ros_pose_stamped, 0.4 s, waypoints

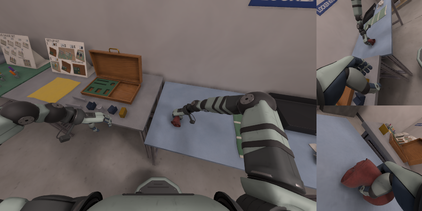R 546 -129 814, 0 1 -100, 31 95 1, 12, tips 14 18 104, 18 44 105, 3 42 106, -11 40 103. L 384 273 997, 0 -1 -100, -50 86 -1, 42, tips 13 -12 104, 18 -67 105, 3 -67 106, -11 -67 102. Base. Head 0 50. Camera 131 1 1469, 64 0 -77, 0 -100 0
right_pose: {position: {x: 0.5460, y: -0.1287, z: 0.8137}, orientation: {x: -0.156, y: -0.988, z: -0.003, w: 0.002}}
right_gripper: {position: 0.0123}
right_thumb: {thumb_x: 0.0137, thumb_y: 0.0183, thumb_z: 0.1044}
right_index: {index_x: 0.0181, index_y: 0.0443, index_z: 0.1054}
right_middle: {middle_x: 0.0031, middle_y: 0.0421, middle_z: 0.1055}
right_ring: {ring_x: -0.0113, ring_y: 0.0398, ring_z: 0.1029}
left_pose: {position: {x: 0.3838, y: 0.2729, z: 0.9968}, orientation: {x: 0.261, y: -0.965, z: 0.006, w: 0.003}}
left_gripper: {position: 0.0423}
left_thumb: {thumb_x: 0.0126, thumb_y: -0.0118, thumb_z: 0.1045}
left_index: {index_x: 0.0177, index_y: -0.0667, index_z: 0.1052}
left_middle: {middle_x: 0.0031, middle_y: -0.0667, middle_z: 0.1055}
left_ring: {ring_x: -0.0106, ring_y: -0.0673, ring_z: 0.1021}
base: {forward: 0.0000, left: 0.0000, turn_left: 0.000}
head: {pan: 0.000, tilt: 0.872}

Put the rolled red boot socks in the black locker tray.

right_pose: {position: {x: 0.5461, y: -0.1286, z: 0.8249}, orientation: {x: -0.156, y: -0.988, z: -0.003, w: 0.003}}
right_gripper: {position: 0.0000}
right_thumb: {thumb_x: 0.0141, thumb_y: 0.0342, thumb_z: 0.1010}
right_index: {index_x: 0.0173, index_y: 0.0360, index_z: 0.1027}
right_middle: {middle_x: 0.0037, middle_y: 0.0374, middle_z: 0.1036}
right_ring: {ring_x: -0.0106, ring_y: 0.0383, ring_z: 0.1020}
left_pose: {position: {x: 0.3839, y: 0.2725, z: 0.9970}, orientation: {x: 0.260, y: -0.966, z: 0.006, w: 0.002}}
left_gripper: {position: 0.0421}
left_thumb: {thumb_x: 0.0122, thumb_y: -0.0116, thumb_z: 0.1044}
left_middle: {middle_x: 0.0032, middle_y: -0.0669, middle_z: 0.1054}
base: {forward: 0.0002, left: -0.0002, turn_left: 0.000}
